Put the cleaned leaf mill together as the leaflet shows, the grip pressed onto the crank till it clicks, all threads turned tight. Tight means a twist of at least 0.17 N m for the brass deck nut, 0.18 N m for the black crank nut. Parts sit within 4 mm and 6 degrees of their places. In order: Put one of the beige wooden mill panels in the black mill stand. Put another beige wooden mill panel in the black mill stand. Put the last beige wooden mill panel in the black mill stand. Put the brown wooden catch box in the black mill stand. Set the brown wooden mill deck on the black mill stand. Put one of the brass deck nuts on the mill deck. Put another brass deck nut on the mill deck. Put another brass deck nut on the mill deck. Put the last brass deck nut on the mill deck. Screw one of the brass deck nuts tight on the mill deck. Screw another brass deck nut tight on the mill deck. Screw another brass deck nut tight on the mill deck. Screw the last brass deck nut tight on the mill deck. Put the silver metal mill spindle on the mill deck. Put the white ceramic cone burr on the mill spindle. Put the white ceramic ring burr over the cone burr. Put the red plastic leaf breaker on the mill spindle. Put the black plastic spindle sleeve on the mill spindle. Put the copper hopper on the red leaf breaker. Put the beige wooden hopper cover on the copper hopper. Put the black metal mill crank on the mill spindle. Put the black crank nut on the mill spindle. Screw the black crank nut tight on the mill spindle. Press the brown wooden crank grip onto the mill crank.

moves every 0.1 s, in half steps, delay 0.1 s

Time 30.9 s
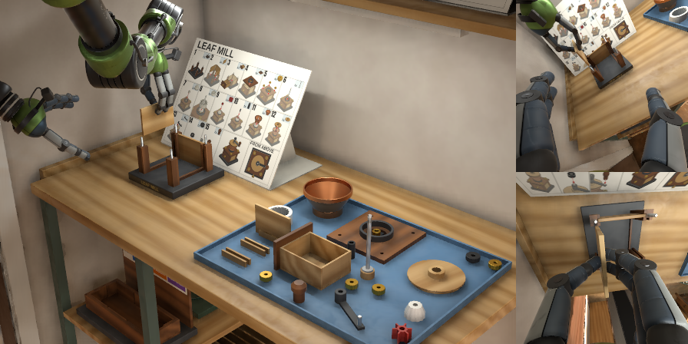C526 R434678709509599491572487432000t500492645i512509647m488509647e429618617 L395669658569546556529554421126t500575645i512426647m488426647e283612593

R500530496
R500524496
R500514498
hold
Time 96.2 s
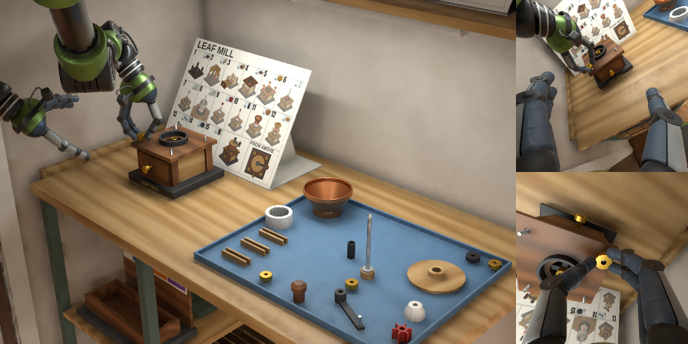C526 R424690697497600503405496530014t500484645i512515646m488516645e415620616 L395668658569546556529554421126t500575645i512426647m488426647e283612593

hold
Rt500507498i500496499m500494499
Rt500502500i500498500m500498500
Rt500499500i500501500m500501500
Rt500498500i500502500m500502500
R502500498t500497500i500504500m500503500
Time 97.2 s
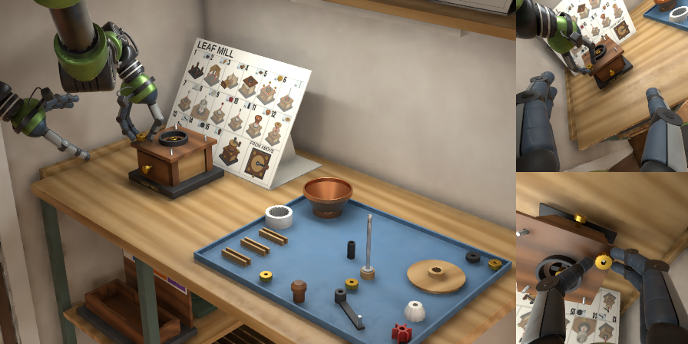C526 R424690697497600503405496530027t500478645i512521646m488521646e415620616 L395668658569546556529554421126t500575645i512426647m488426647e283612593

Rt500498500
Ri500502500
hold
R500494496m500501500
R500476496
R503458488t500498500i500501500m500502500
R518460456502506500500
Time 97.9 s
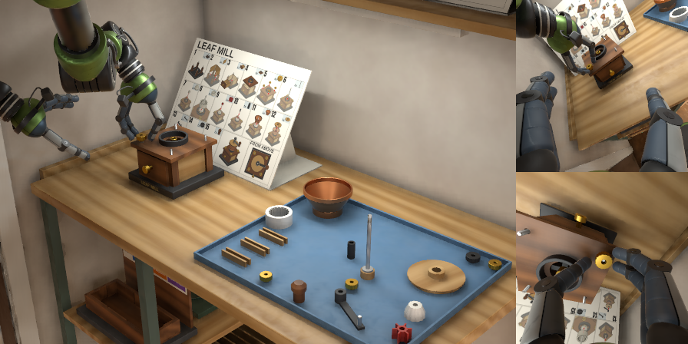C526 R424688697497600503405496530030t500476645i512523646m488523646e415620615 L395668658569546556529554421126t500575645i512426647m488426647e283612593

R536476418502510500500
R557500380502518500500
R575518356502522500500
R586530343504526500500
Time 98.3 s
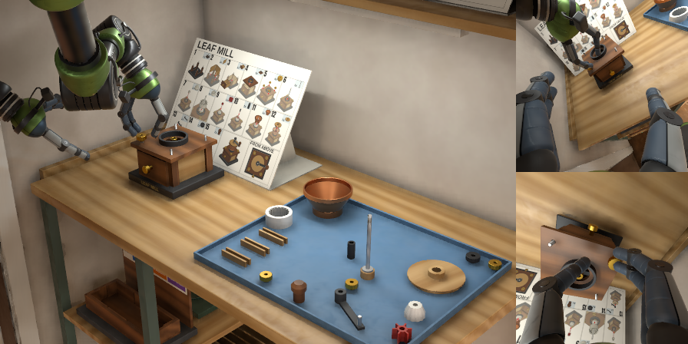C526 R430685686497600505407496535033t500475645i512524646m488524646e419631600 L395669658569546556529554421126t500575645i512426647m488426647e283612593

R591536339504528500500
R593536339502530500500
R595534340502532500500
R598532342500532500500
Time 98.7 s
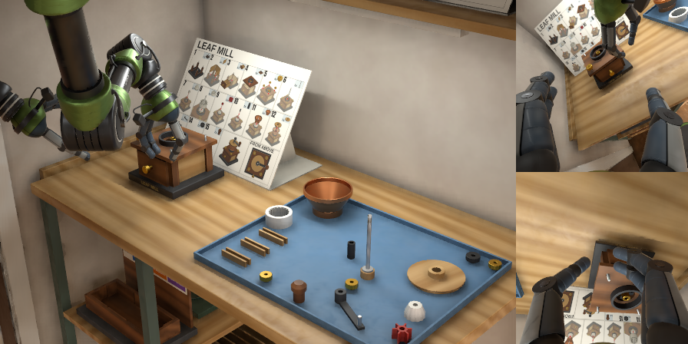C526 R444691661498600507413495549033t500474645i512524646m488524646e422639578 L395668657569546556529554421126t500575645i512426647m488426647e283612593

R598530344500534500500
R600528344500534500500
R600528344500536500500
R602526344498536500500
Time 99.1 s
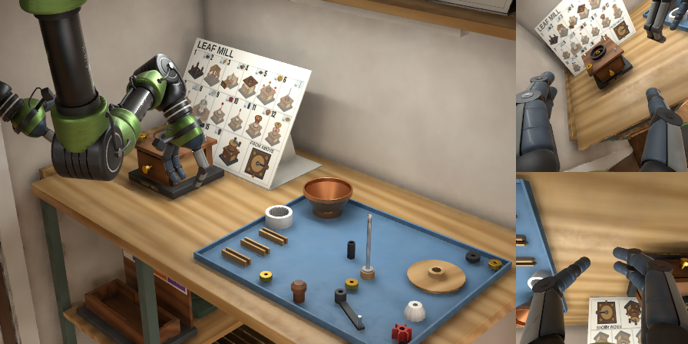C526 R460695637499600508423494564033t500474645i512524646m488524646e421642560 L395668657569546556529554421126t500575645i512426647m488426647e283612593

R600524344498538500500
R602522344498538500500
R602520346496538500500
R602520346496540500500
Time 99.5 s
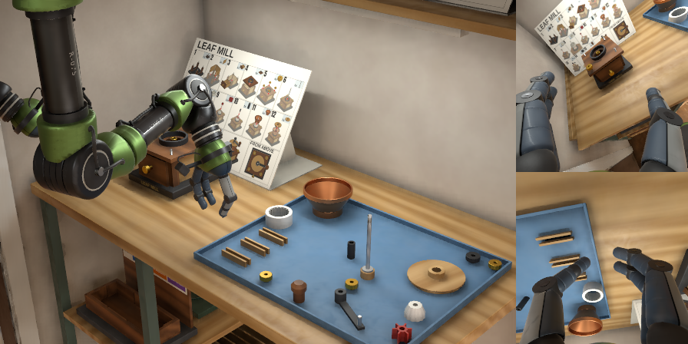C526 R476699613499600508438493578033t500474645i512524646m488524646e416642551 L395668657569546556529554421126t500575645i512426647m488426647e283612593

R602520348496540502500
R597524352496538502500
R588528367494534503500
R565538401494526503500
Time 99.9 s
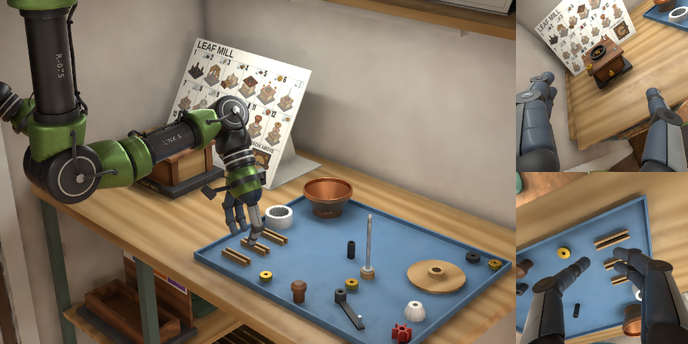C526 R491702590499600507455493589033t500474645i512524646m488524646e415642552 L395668657569546556529554421126t500575645i512426647m488426647e283612593

R540546438496518500500
R519538470
hold
hold
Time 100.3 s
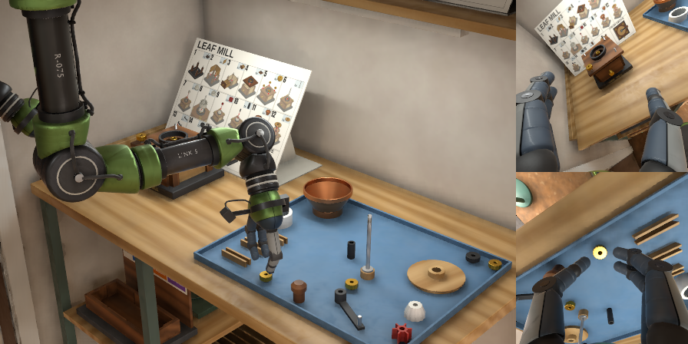C526 R498709580498600506465494593033t500474645i512524646m488524646e417642553 L395668657569546556529554421126t500575645i512426647m488426647e283612593

hold
hold
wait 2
R500502500
R500502502
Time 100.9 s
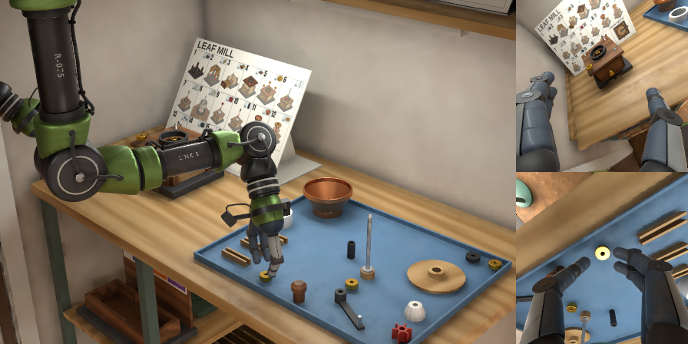C526 R498709580499600505465495593033t500474645i512524646m488524646e417642553 L395668657569546556529554421126t500575645i512426647m488426647e283612593

hold
hold
hold
R496504498500500502500
R496508496
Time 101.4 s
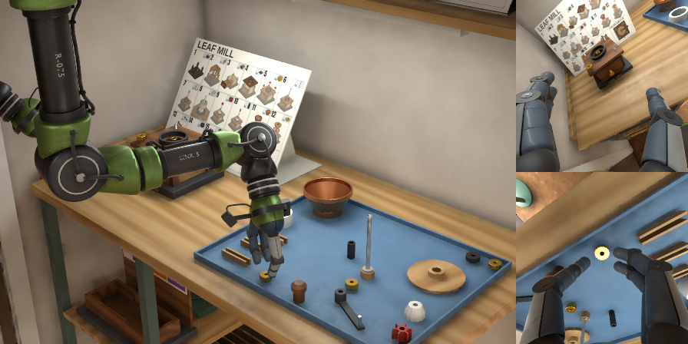C526 R498710580499600505465495593033t500474645i512524646m488524646e417642554 L395668657569546556529554421126t500575645i512426647m488426647e283612593

R496512496498500502500
R498512496
R498514498
R500516500
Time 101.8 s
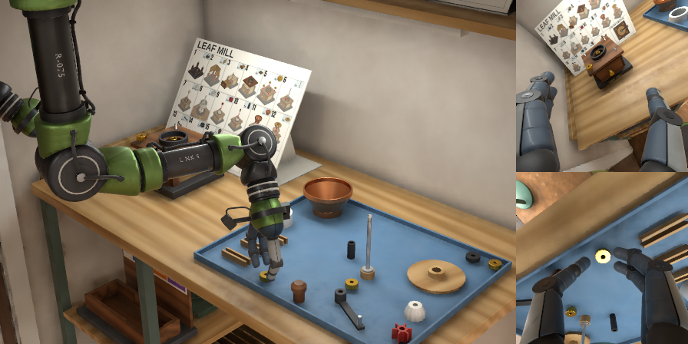C526 R498712579498600505465495593033t500474645i512524646m488524646e417642554 L395668657569546556529554421126t500575645i512426647m488426647e283612593

R498520500
R500520500t500504500i500497500m500497500
Rt500505500i500496500m500496500
R500508500t500505500
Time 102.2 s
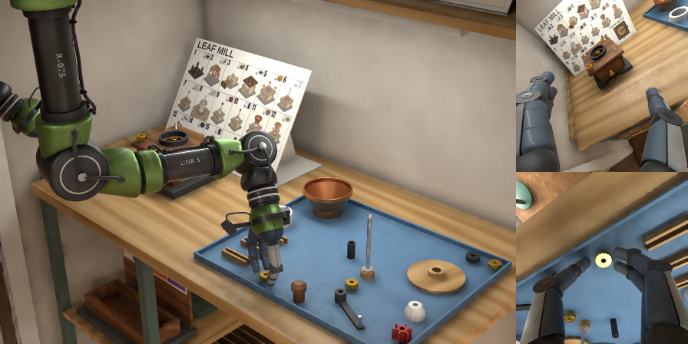C526 R498714579498600504465495593028t500477645i512522646m488522646e418642554 L395668657569546556529554421126t500575645i512426647m488426647e283612593

Rt500505500i500496500m500496500
Rt500505500i500496500m500496500
Rt500505500i500496500
Rt500505500i500496500m500496500
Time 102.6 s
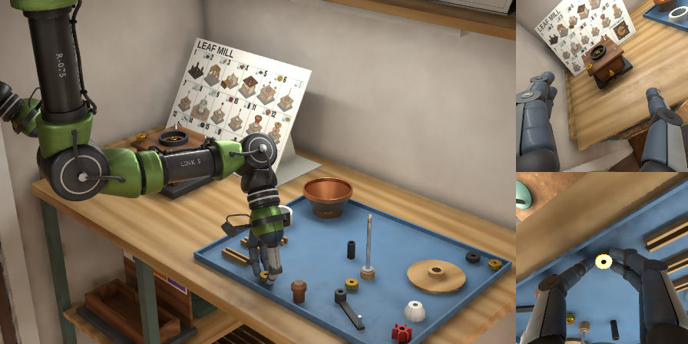C526 R498715579498600504465495593019t500483646i512518646m488518646e418642554 L395668657569546556529554421126t500575645i512426647m488426647e283612593

Rt500501500i500501500m500501500
Rt500504498i500498499m500497499
Rt500508496i500495498m500494498
Rt500511495i500492497m500491497
Rt500509496
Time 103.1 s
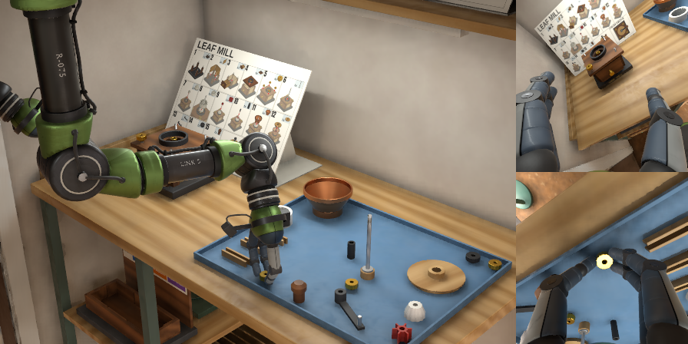C526 R498715579498600505465495593016t500485644i512517646m488519646e418642554 L395668657569546556529554421126t500575645i512426647m488426647e283612593

Rt500508497i500492498m500491497
hold
hold
R498476502
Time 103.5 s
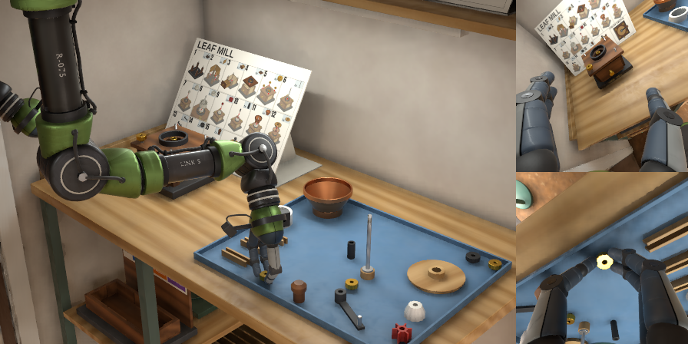C526 R498715579498600504465495593016t500485644i512517646m488519646e418642554 L395668657569546556529554421126t500575645i512426647m488426647e283612593

R493456511500496500500
R478444544502488500500
R462444584502478500500
R443450622502470500500
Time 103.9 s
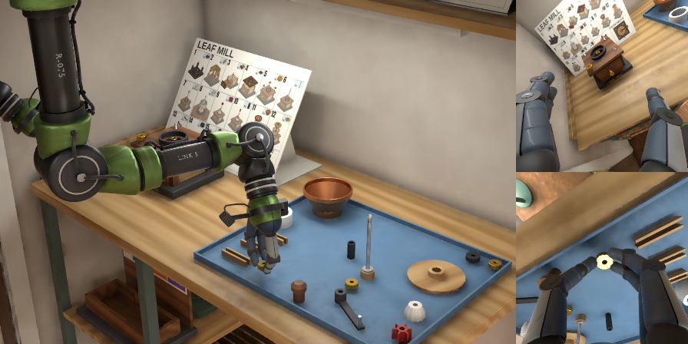C526 R495708585498600505460495592016t500485644i512517646m488518646e417642553 L395668657569546557529554421126t500575645i512426647m488426647e283612593

R429454645500464500500
R419460658502460500500
R413462663502458500500
R409464663502458500500
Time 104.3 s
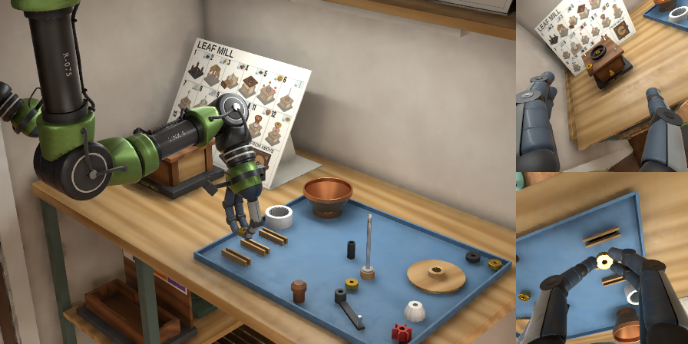C526 R484702608498600504443495582016t500485644i512517646m488518646e419642554 L395668657569546557529554421126t500575645i512426647m488426647e283612593

R407464661502458500500
R405464662502456502500
R405462662502456502500
R405458662502456502500
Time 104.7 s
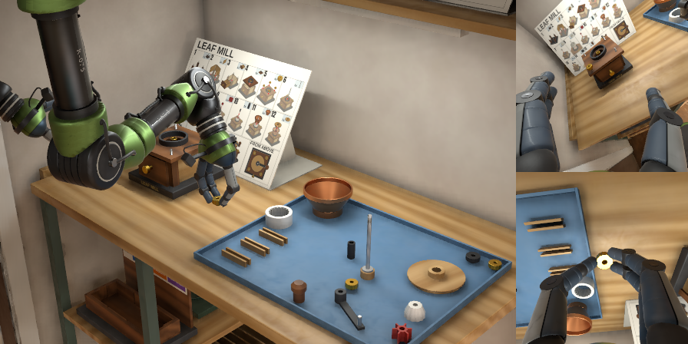C526 R470696633497600504425496567016t500485644i512517646m488518646e423642564 L395668657569546557529554421126t500575645i512426647m488426647e283612593

R405454660502458502500
R406448658502458502500
R408442657500458502500
R416440651500458502500
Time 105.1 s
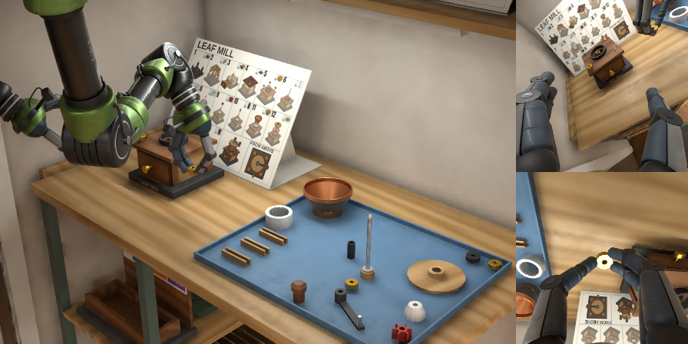C526 R455689657496600503412495548016t500485644i512517646m488518646e425639580 L395668658569546557529554421126t500575645i512426647m488426647e283612593

R425444640500460502500
R444470606502470502500
R465496572502480502500
R481510536
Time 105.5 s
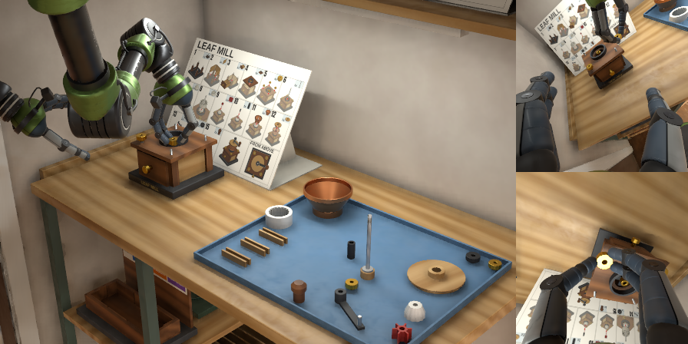C526 R445683676495600502405495532016t500485644i512517646m488518646e423633595 L395669658569546556529554421126t500575645i512426647m488426647e283612593

hold
hold
R500500498t500507498i500492497m500490497
hold
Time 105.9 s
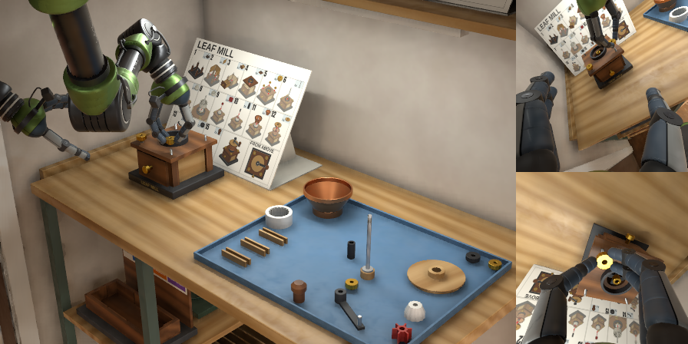C526 R444684678495600502405494530016t500485645i512517646m488518646e423632597 L395668658569546556529554421126t500575645i512426647m488426647e283612593

hold
hold
hold
R500498496
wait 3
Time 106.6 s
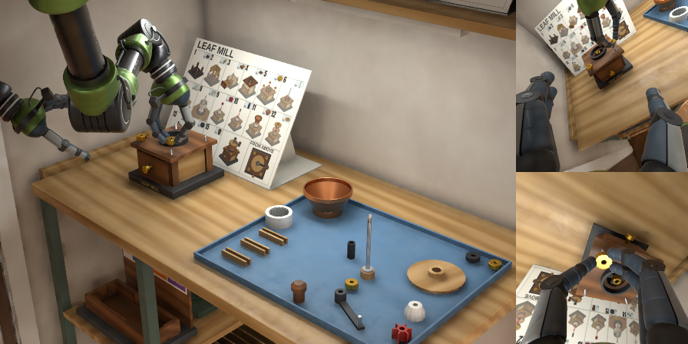C526 R444684678495600502405494530016t500484645i512516646m488517646e423633596 L395668658569546556529554421126t500575645i512426647m488426647e283612593

R500506496
R498514496502498498500
R498518496
R498516498
R500514498500500498500
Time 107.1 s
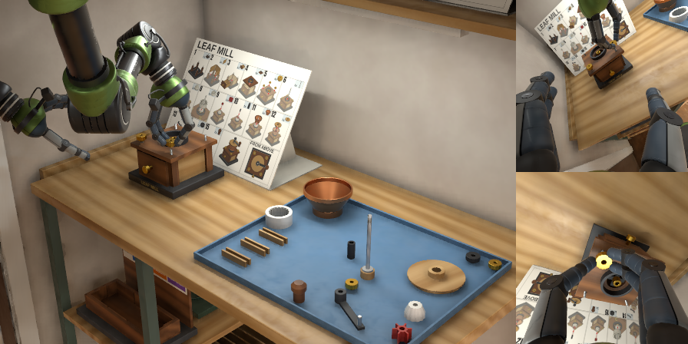C526 R444686678495600503404495529016t500484645i512516646m488517646e423633596 L395668658569546556529554421126t500575645i512426647m488426647e283612593

R500514498
hold
hold
hold
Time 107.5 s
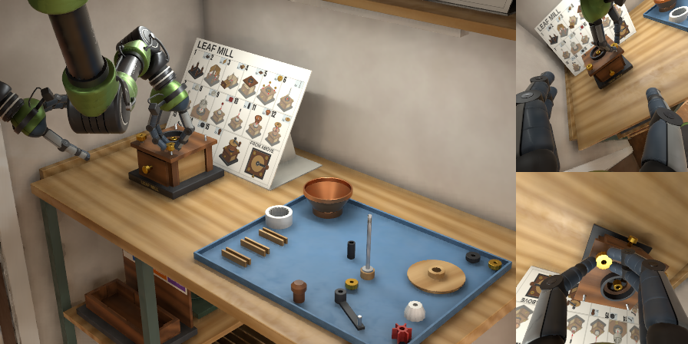C526 R444688678496600503404496529016t500484645i512516646m488517646e423633596 L395668658569546556529554421126t500575645i512426647m488426647e283612593

hold
R500506496
R500510496
R500510496
hold
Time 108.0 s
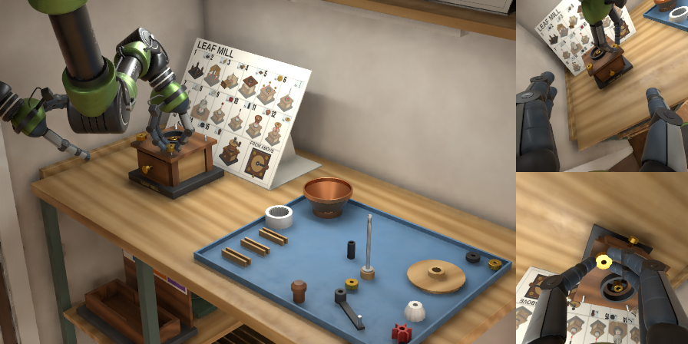C526 R444689678496600503404496529016t500484645i512516646m488517646e423633596 L395668658569546556529554421126t500575645i512426647m488426647e283612593

Ri500495498
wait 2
Rt500504498i500497499m500496498
Rt500499500i500499500m500499500
Rt500498500i500501500m500501500
Rt500497500i500503500m500503500
R502500498t500497500i500504500m500504500
Rt500495500i500505500m500505500
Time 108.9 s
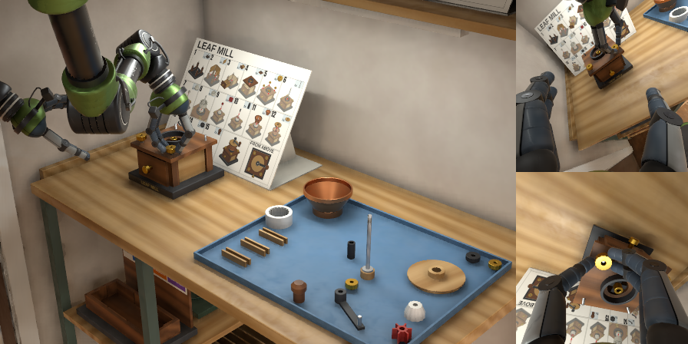C526 R444690678496600502404496529022t500481645i512518646m488520646e423633596 L395668658569546556529554421126t500575645i512426647m488426647e283612593

Rm500503500
Rt500497500i500503501m500501500
hold
hold
R500488496i500501500
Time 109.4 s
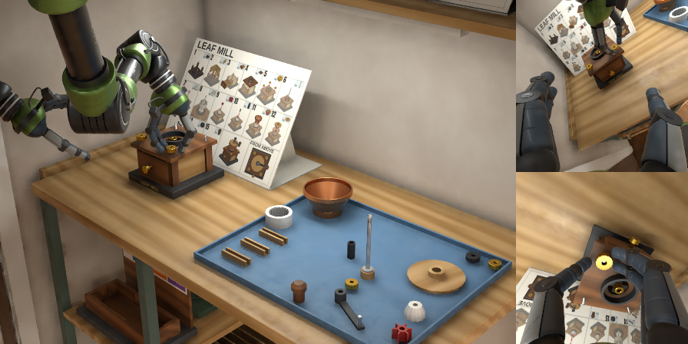C526 R444690678496600503404496529029t500476645i512522647m488523646e423633596 L395668658569546556529554421126t500575645i512426647m488426647e283612593

R503468494
R518458478500504502500t500498500i500502500m500501500
R546462451500510504500
R573478421500518504500
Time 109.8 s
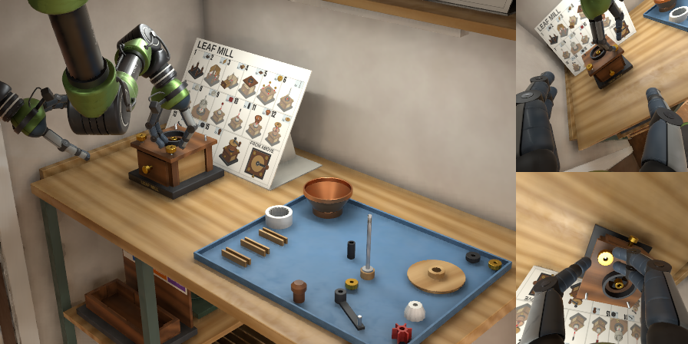C526 R446685676496600503405495531032t500475645i512524647m488523646e424634594 L395668658569546556529554421126t500575645i512426647m488426647e283612593

R597494396501524506500
R609510379499528506500
R614520371499532508500
R614526369499534506500
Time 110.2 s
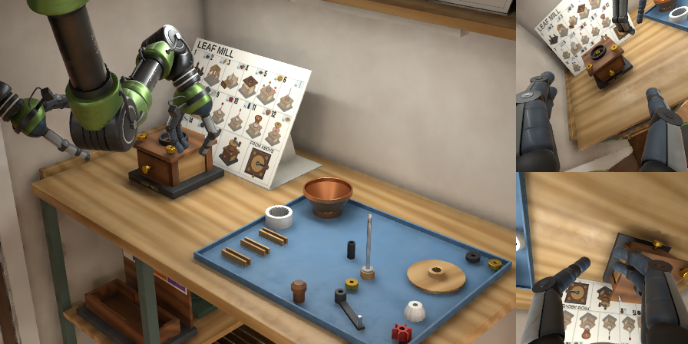C526 R462686659492600504410491543033t500474645i512524647m488524646e427638582 L395668657569546556529554421126t500575645i512426647m488426647e283612593

R612530369501534506500
R612534369500534504500
R610536369500536504500
R610536369498536502500
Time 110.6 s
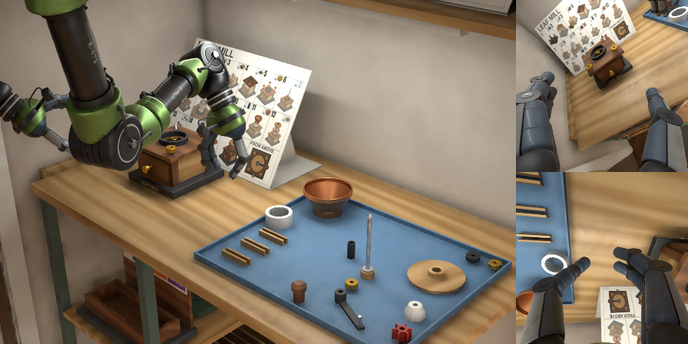C526 R480691639489599506420488559033t500474645i512524647m488524646e429640572 L395668657569546556529554421126t500575645i512426647m488426647e283612593

R608536369498538502500
R608538369498538500500
R608538369498540500500
R610536369498540498500
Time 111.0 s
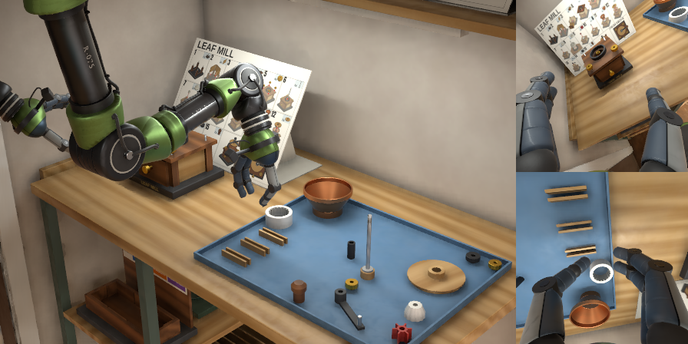C526 R497696619489599508434487574033t500474645i512524647m488524646e431641566 L395668657569546556529554421126t500575645i512426647m488426647e283612593

R610532369498540496500
R610530369498540496500
R610526369495540494500
R612522367495542494500
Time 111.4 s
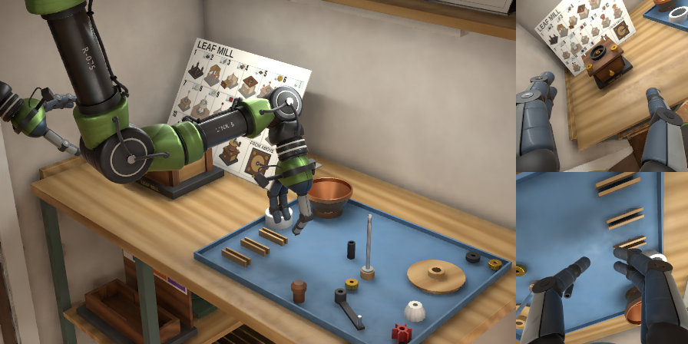C526 R516702596492599509454488588033t500474645i512524647m488524646e436640565 L395668657569546556529554421126t500575645i512426647m488426647e283612593

R614518369493542493500
R611514373493540493500
R606510384491538493500
R584514406491532495500
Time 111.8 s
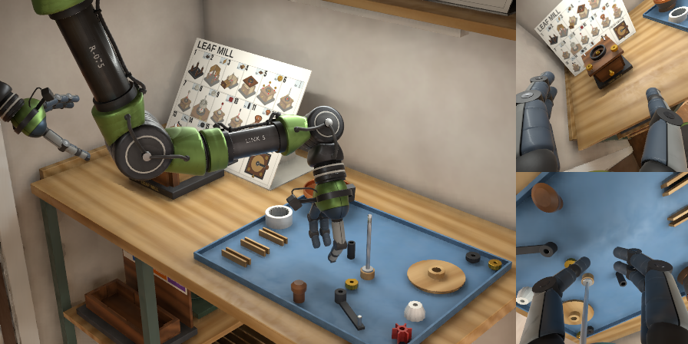C526 R531704579496600508472491595033t500474645i512524647m488524646e447638564 L396668657569546556529554421126t500575645i512426647m488426647e283612593

R556528438494522497500
R529532467
R511524487
hold
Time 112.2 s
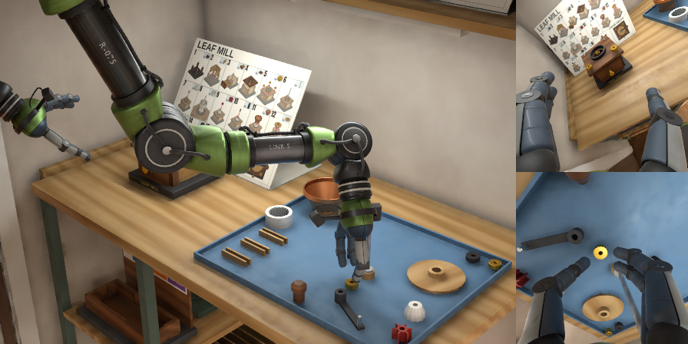C526 R539709571498600506481494598033t500474645i512524647m488524646e455635564 L396668657569546556529554421126t500575645i512426647m488426647e283612593

hold
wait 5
R498498502
hold
hold
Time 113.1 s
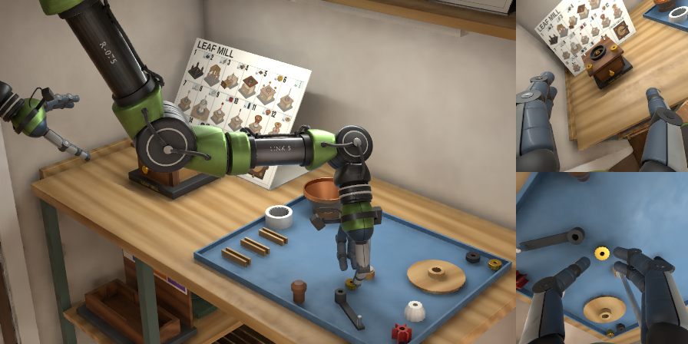C526 R539709571498600505481494598033t500474645i512524647m488524646e455635564 L396668657569546556529554421126t500575645i512426647m488426647e283612593

hold
R496506498500502498500
R496510496
R495514494
R496512496500502498500
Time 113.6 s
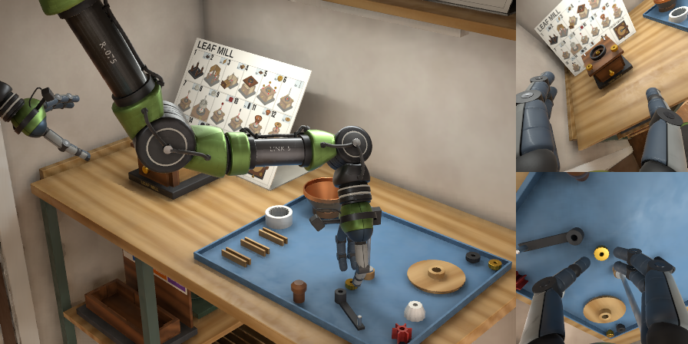C526 R539710571499600505481495598033t500474645i512524647m488524646e454635564 L396668657569546556529554421126t500575645i512426647m488426647e283612593

R498514498
R498516498
R498518500
R498518500t500504500i500496500m500496500
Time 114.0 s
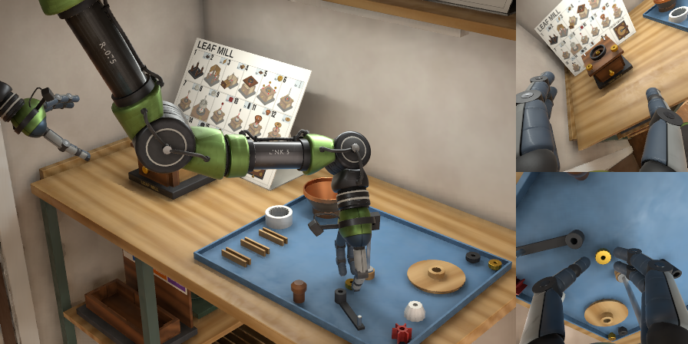C526 R538713571499600505482495598033t500474645i512524647m488524646e455635564 L396668657569546556529554421126t500575645i512426647m488426647e283612593

R498514500i500495500
Rt500505500i500495500m500496500
Rt500504500i500495500m500496500
Rt500504500i500495500m500496500
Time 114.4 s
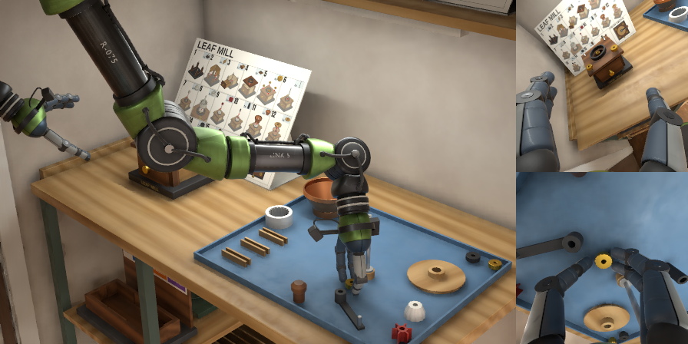C526 R538715571499600505482495598024t500479645i512520647m488520646e455635564 L396668657569546556529554421126t500575645i512426647m488426647e283612593

Rt500504500i500495500m500496500
Rt500504500i500495500m500496500
Rt500499500i500499500m500495500
Rt500503499i500497499m500498499
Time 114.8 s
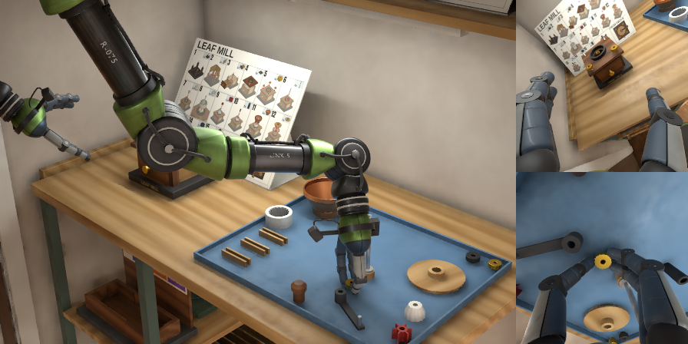C526 R538715571500600505482495598017t500482646i512516647m488517647e455635564 L396668657569546556529554421126t500575645i512426647m488426647e283612593

Rt500508497i500494498m500496498
Rt500510496i500493497m500496498
Rt500507498i500495498
Rt500507498i500493498m500495499
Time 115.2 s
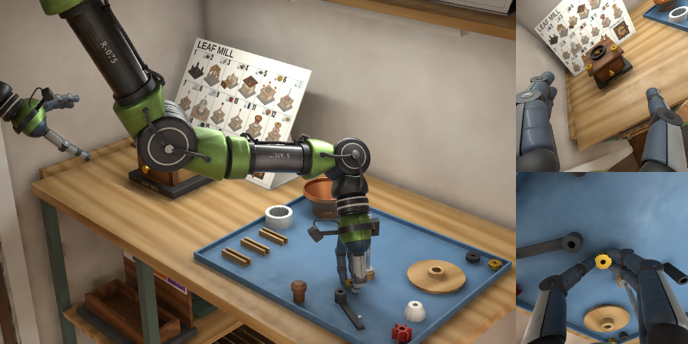C526 R538715571500600505482495598015t500484645i512515647m488516646e455635564 L396668657569546556529554421126t500575645i512426647m488426647e283612593

hold
hold
Ri500493497m500495498
hold
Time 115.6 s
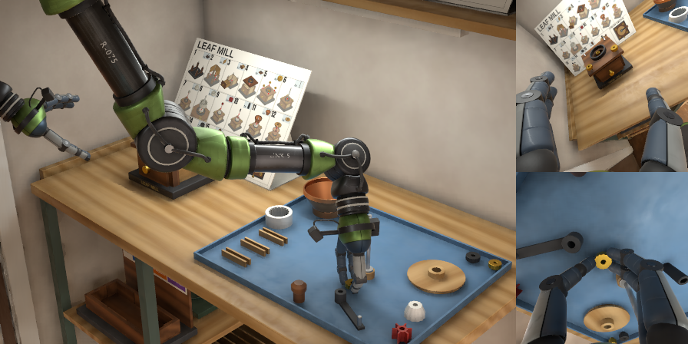C526 R538715571500600505482495598015t500483645i512515647m488516647e455635564 L396668657569546556529554421126t500575645i512426647m488426647e283612593

R498494500t500508497i500492497m500494498
R498478500
R491458507500498500500
R467450531500494500500
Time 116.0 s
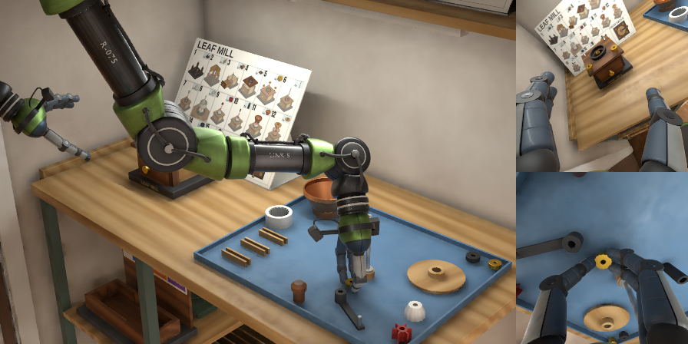C526 R538714571500600505482495598015t500483645i512515646m488515646e454635564 L396668657569546556529554421126t500575645i512426647m488426647e283612593

R437452560500488500500t500509497m500494498
R410460591498480500500
R394466614498474500500i500491497m500493498
R388470631500470500500
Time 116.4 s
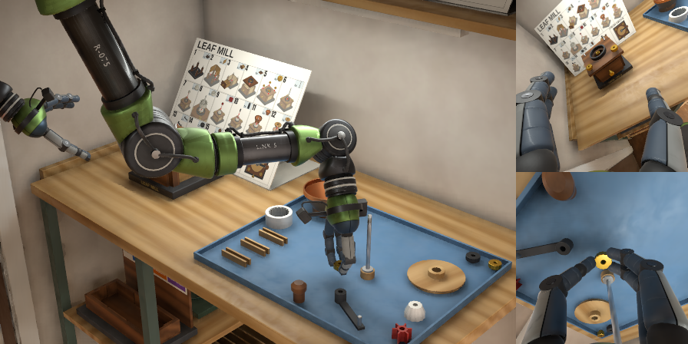C526 R529707581500600504475496597015t500484645i512515646m488515646e444639565 L396668657569546557529554421126t500575645i512426647m488426647e283612593

R389474639500468500500
R393478643500466502500
R397480646500466502500
R400480650502464502500
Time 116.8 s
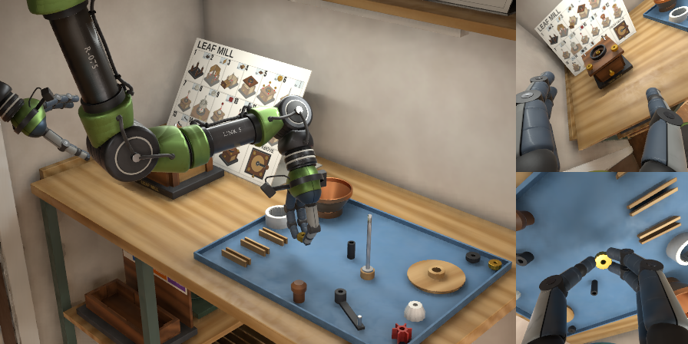C526 R513703602499600503459497591014t500484645i512515646m488515646e435640567 L395668657569546557529554421126t500575645i512426647m488426647e283612593

R404478654502464502500
R408476655502464502500
R411476659502462502500
R413474659500462502500
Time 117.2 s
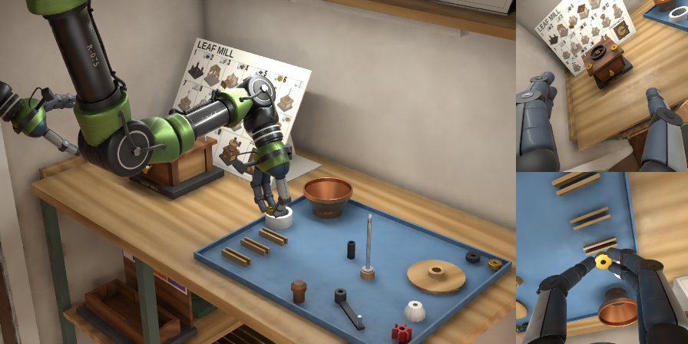C526 R498699626498600503442497582014t500484645i512515646m488515646e434639573 L395668657569546557529554421126t500575645i512426647m488426647e283612593

R415472661500460502500
R419470660502460500500
R421468660502460500500
R423464660502460502500
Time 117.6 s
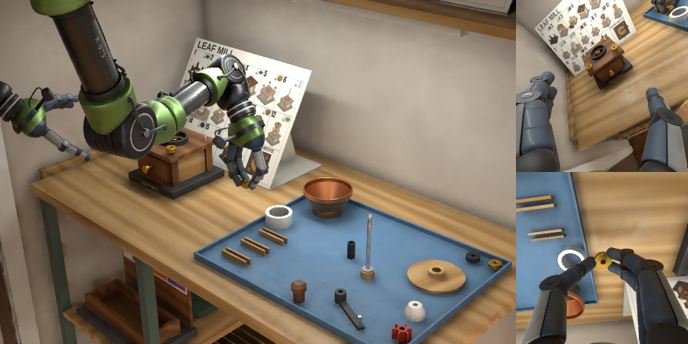C526 R485696650498600502426497568014t500484645i512515646m488515646e434636586 L395668658569546557529554421126t500575645i512426647m488426647e283612593

R425458662502460502500
R427454660502460502500
R428450657502460502500
R432448649502460502500
